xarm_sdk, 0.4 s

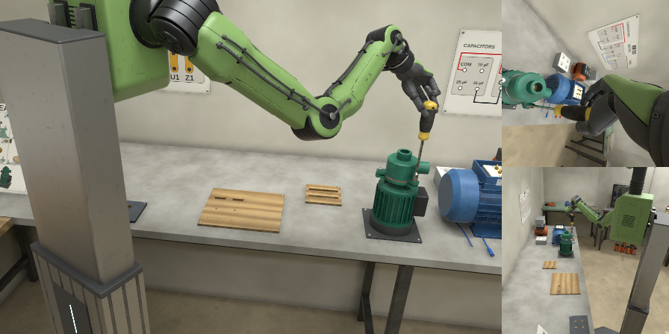R 607 -493 384, -11 -61 -78, 99 -5 -10, 32, tips 15 23 124, 24 71 125, 6 70 126, -10 40 66. Base. Camera -530 -760 767, 72 52 -46, 60 -80 2
arm.set_servo_cartesian([606.9, -492.6, 384.4, -172.9, 38.0, 91.6])
arm.set_gripper_position(286)
arm.move_thumb(15.0, 23.1, 124.4)
arm.move_index(23.8, 70.8, 125.1)
arm.move_middle(5.8, 69.9, 125.5)
arm.move_ring(-9.8, 40.1, 65.9)
base.move(0.0, 0.0, 0.0)

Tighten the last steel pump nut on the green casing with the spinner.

arm.set_servo_cartesian([607.0, -493.3, 384.6, -173.1, 31.2, 83.0])
arm.set_gripper_position(128)
arm.move_thumb(15.9, 33.4, 122.7)
arm.move_index(23.0, 66.4, 124.3)
arm.move_middle(6.0, 64.3, 123.8)
arm.move_ring(-9.8, 40.1, 65.2)
